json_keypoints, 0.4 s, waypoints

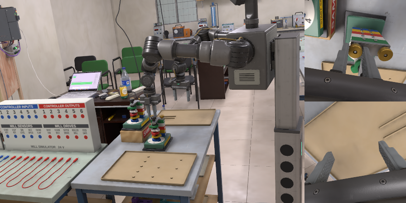R 550 -200 151, 0 0 -100, 99 -14 0, 86. L 585 154 163, 0 0 -100, -100 -7 0, 24. Base. Camera -292 1690 746, 47 -84 -27, -88 -46 -12
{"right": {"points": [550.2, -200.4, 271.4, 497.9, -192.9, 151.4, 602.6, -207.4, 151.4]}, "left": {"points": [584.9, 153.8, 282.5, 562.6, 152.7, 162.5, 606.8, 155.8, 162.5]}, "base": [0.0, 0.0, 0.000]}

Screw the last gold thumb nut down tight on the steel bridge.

{"right": {"points": [550.2, -199.6, 271.3, 497.9, -193.3, 151.2, 602.7, -207.0, 151.3]}, "left": {"points": [584.9, 153.9, 282.5, 569.9, 154.2, 162.5, 599.4, 154.3, 162.5]}}
